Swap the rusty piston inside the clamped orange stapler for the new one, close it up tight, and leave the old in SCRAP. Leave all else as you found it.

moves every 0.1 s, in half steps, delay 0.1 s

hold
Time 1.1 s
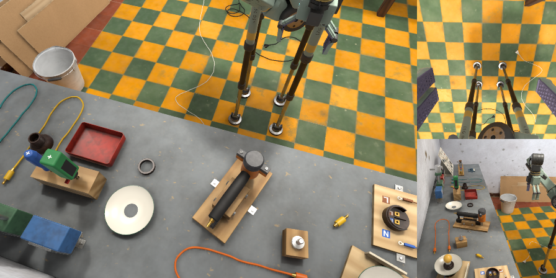C563 R566635401500600500404500528120e501609452

R500494500
R500484500e500484500
R500476500e500474500
R500478500e497476501
hold
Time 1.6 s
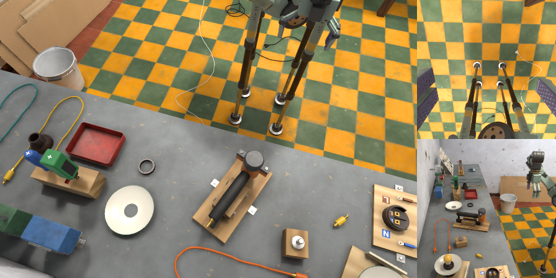C563 R566631401500600500404500528120e501606452

hold
hold
hold
hold
B501500499
B507500492
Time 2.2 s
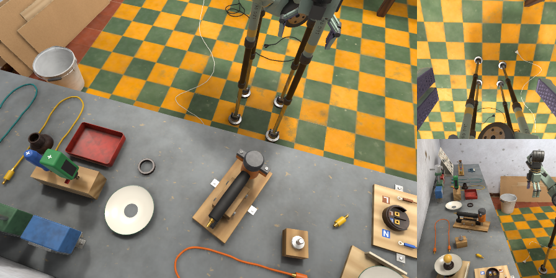C563 R566631401500600500404500528120e500605452

B518501479
B531501465
B542500453
B550499443
B557499435
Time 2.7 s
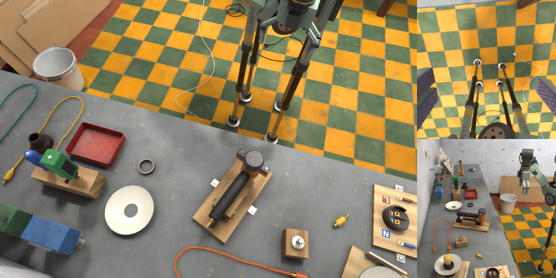C563 R548631391500600500408500539120e491605450

B561499431
B563499429
B563499428
B558499433
B553499439
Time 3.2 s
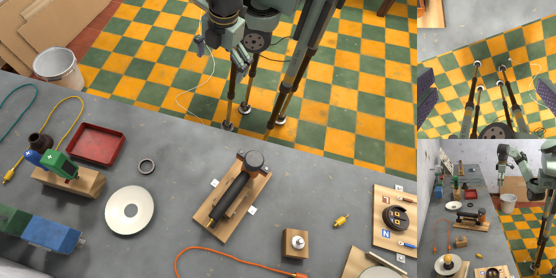C563 R503631375500600500421500562120e464605447

B546500447
B536500459
B525500471
B512500485
hold
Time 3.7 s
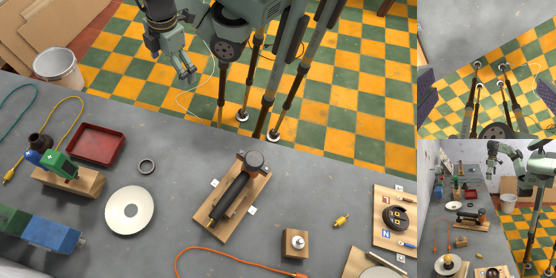C563 R473631373500600500432500574120e445605450

hold
hold
hold
hold
hold
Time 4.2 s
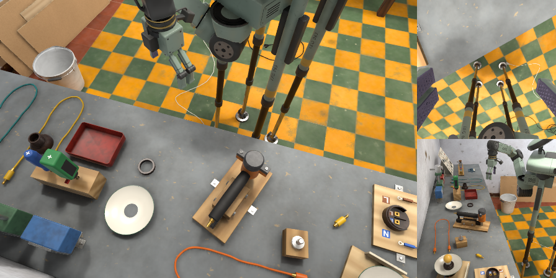C563 R474631373500600500432500574120e444605451

R488504493500500500460
R470512484500498500460
R448520471499494502460
R429526459495488504460
R418530455493482508461e475536480
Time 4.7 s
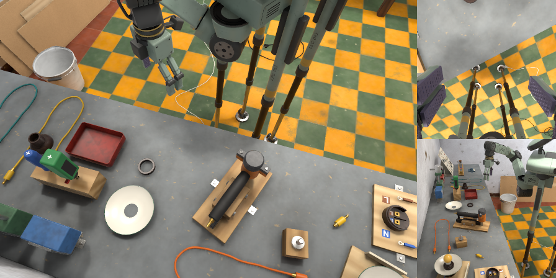C563 R466634368499600499430500572101e442607449

R414532453492476509500e475538480
R414530453490474508500e475540480
R415530451489476507500e476542481
R414530450489476507500e482538484
R414532450489474507500e492516493
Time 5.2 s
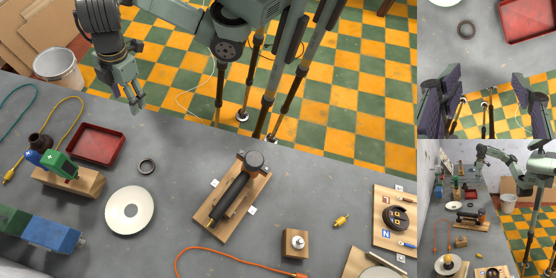C563 R440643354495599490415501553066e434620442

R412530451489474507500e494512491
R412530451489474507500e488526486
R414532450489474507500e482540475
R414530453489476507500e485536475
R422526455491482504500e489528472
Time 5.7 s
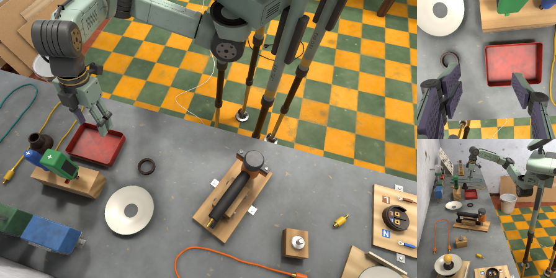C563 R417652342494598480405500532066e431627437

R431524463493490503500
R451518473
R471510482498498503500
R486504492
hold
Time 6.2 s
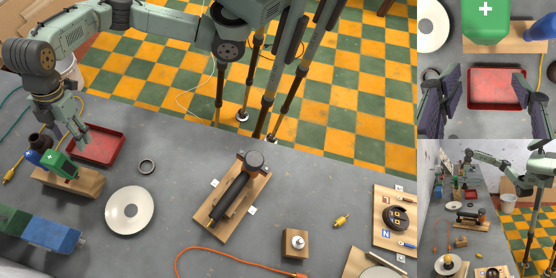C563 R406656335494597477404500527066e429630431

hold
hold
hold
R500502493
R498506485
R497514475498500499500
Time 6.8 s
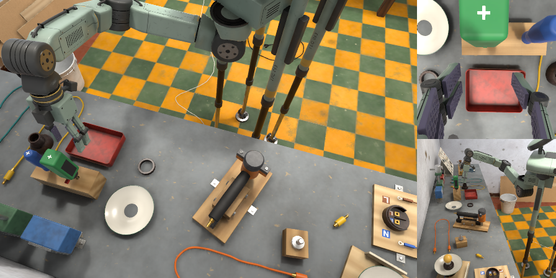C563 R406656334493597477404500527066e429630431

R491522464
R486532449
R485538437e499508443
R487534445500500500500
R490522466
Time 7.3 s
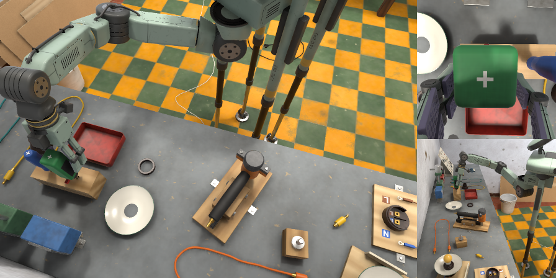C563 R403664322494597477404500527066e429633420

R495510485
R499504495
hold
R500500500500500500460
R500500500500500500460
R500500500500500500460
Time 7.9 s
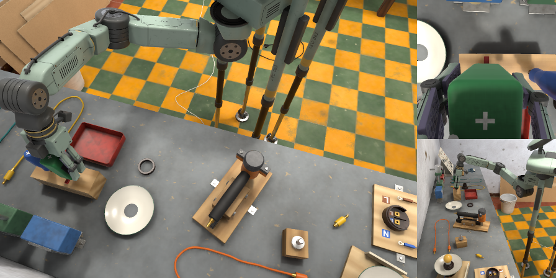C563 R402666319494597476404500527066e429634416

R500498500500500500460
R500498500500500500460
R500500500500500500460
R500500500500500500490
R500500500500500500490
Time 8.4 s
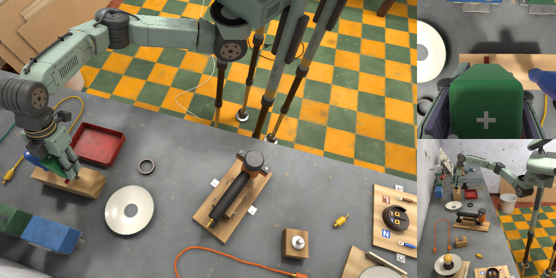C563 R402666319494597476404500527042e429634416

R500500500500500500490
hold
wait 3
R500488500
R500472500
R500448500
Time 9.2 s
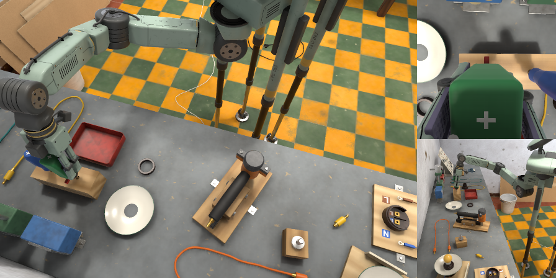C563 R402665319494597477404501527041e429634416

R502430501e512462488
R502424501e516456486
R504422500e518456483
R515416502e518458485
R533408504500502500500e521452489
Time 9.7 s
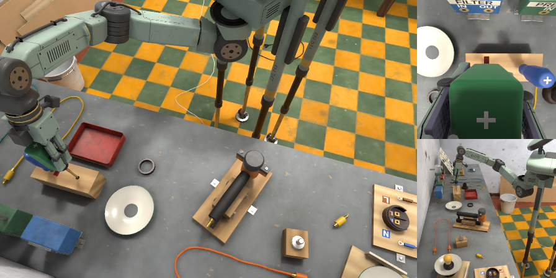C563 R402648319494597476404501527041e432625412

R566414507499506502500e518452501
R594428510499508502500e516458517
R611448514500510500500e513466522
R620462514501512498500e512470519
R626476516501512498500e511472516
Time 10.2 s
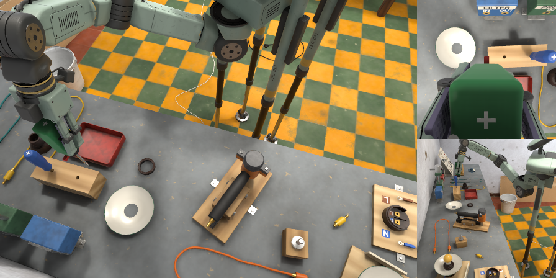C563 R421628321492597476405500532041e436613413

R627484514501512498500e513474513
R627490514499514497500e515474507
R629492515499514497500e518472501
R629494515501512498500e511486481
R629494515501512498500e511490467
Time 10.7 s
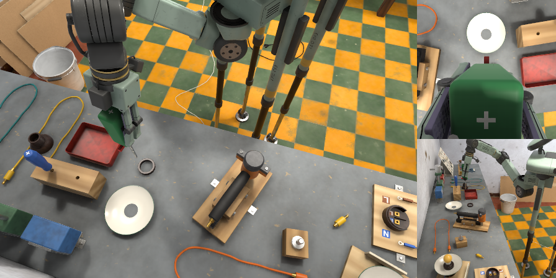C563 R455624324489597477410500544041e440606416

R625496513499514497500
R629496515498514499500e522484452
R626496516500512500500e527484444
R627496514501512498500e533486431
R630494513501512498500e541482429
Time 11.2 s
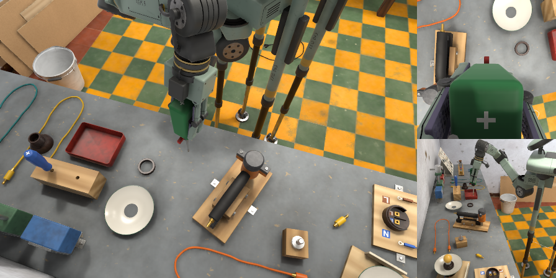C563 R489623328486597478416500554041e445601405

R624496515498510499500e544486424
R608504512e541494429
R585514510501502498500e534502441
R552520506501502498500e520506463
R524520503
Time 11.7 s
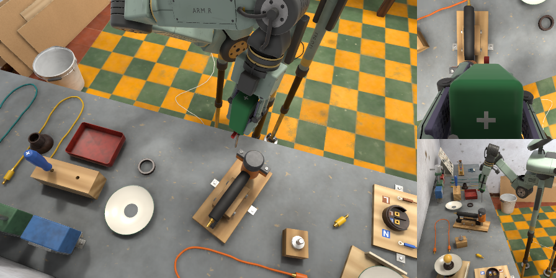C563 R520624331485597479420500560041e456598387

R507512500
R502504501
hold
hold
R498482503
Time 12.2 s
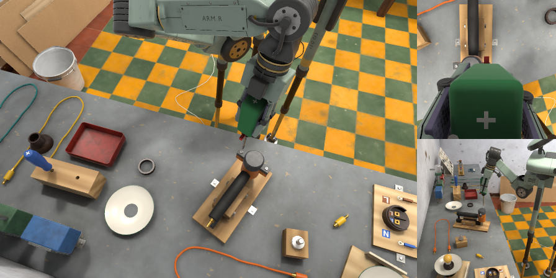C563 R523627332485597479421501561041e457599384

R496468514
R492468540
R487478567
R482494587499500502500
R480508598
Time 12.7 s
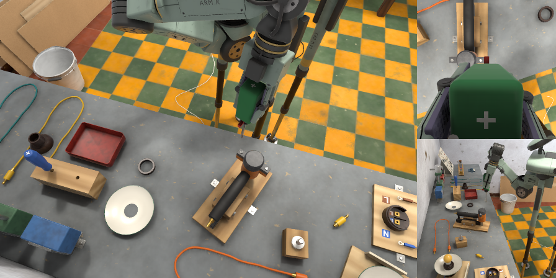C563 R521621340485596478420501561041e455598389

R480520602501500503500
R483528602501500503500
R493538592
R507548581
R525558551501500503500
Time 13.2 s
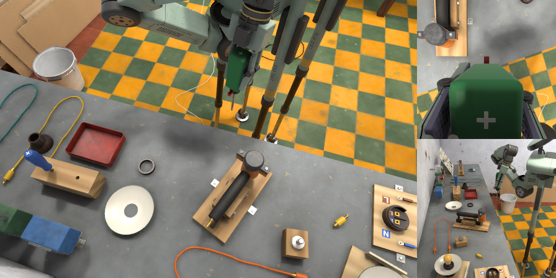C563 R517628366484596476420501560041e446602401

R544566520499500502500e514486485
R558566486e531478460
R565562462500500500500e542488423
R565560446497500501500e552512387
R567558436e557536368
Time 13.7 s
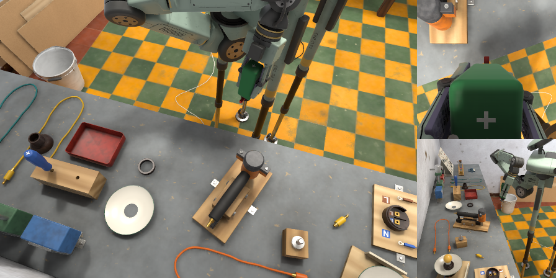C563 R529644369481595476421500561041e451599394

R562556428e558550374
R553552425497500501500e549540408
R533544419
R513536417
R495522431
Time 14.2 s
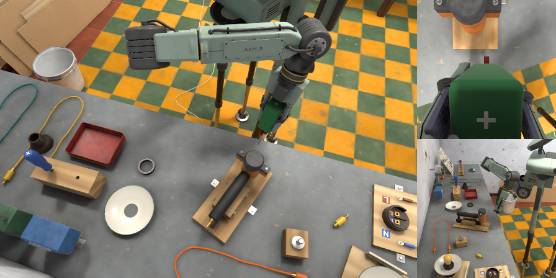C563 R543660347480595475421499561041e465609366

R485510451
R484500469
R486498480
R488498486
R493498489
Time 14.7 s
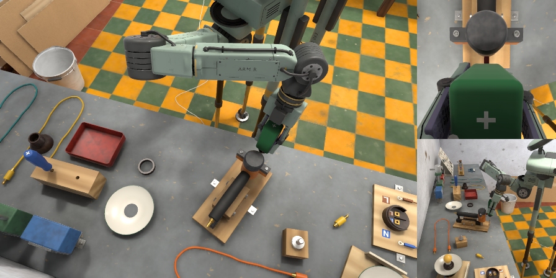C563 R540663337481595475421500561041e463612366

R495498492
hold
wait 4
R502498501
hold
hold
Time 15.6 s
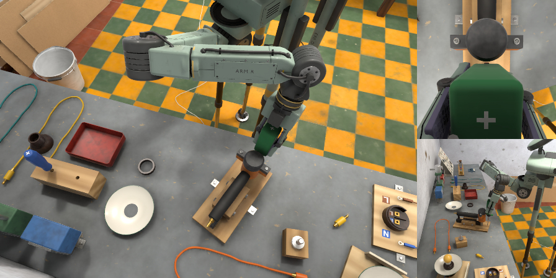C563 R539663336481595475421500561041e462613366

hold
R505498508
R511494516
R519480526
R523462531
R518430525501500498500
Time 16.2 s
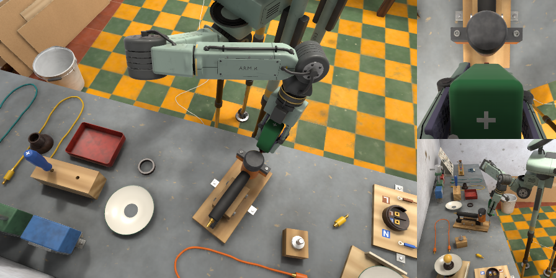C563 R541661339481595474421500561041e464611366

R512402514502500497500
R503390499504500498500
R498390485504500498500
R492400463504500498500
R489408442503500499500
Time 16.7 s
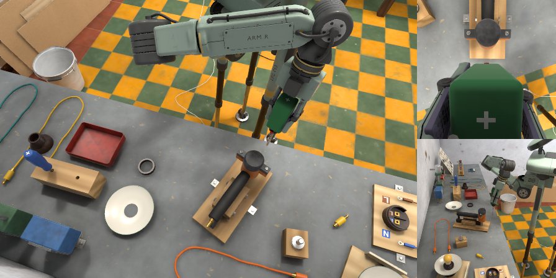C563 R544637341483596477420501561041e468603368

R485432425503500499500e523482497
R484456418501500498500e518488497
R486488431e509500494
R490516452e499510490
R495528474e494516491
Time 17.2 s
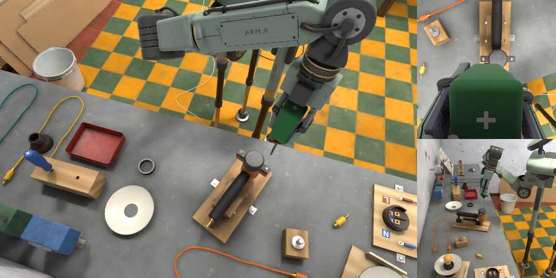C563 R540621323485597480421500561041e474600367

R497530489500500500500e491514495
R499518497
hold
hold
hold
